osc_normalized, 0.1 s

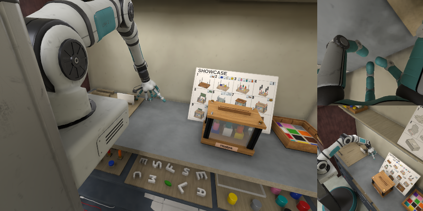R 780 1 44, 25 -27 -93, 94 -16 30, 22, tips 0 -19 133, 113 -37 128, 11 15 133, -11 16 133, -113 -36 129. Base. Camera -142 -256 486, 87 20 -46, 25 -97 6

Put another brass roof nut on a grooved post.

[-0.046, -0.009, -0.002, 0.000, 0.000, 0.000, 0.72, 0.000, 0.000, 0.000, 0.000, 0.000, 0.000, 0.000, 0.000, 0.000, 0.000, 0.000, 0.000, 0.000, 0.000, 0.000, 0.000, 0.000, 0.000]
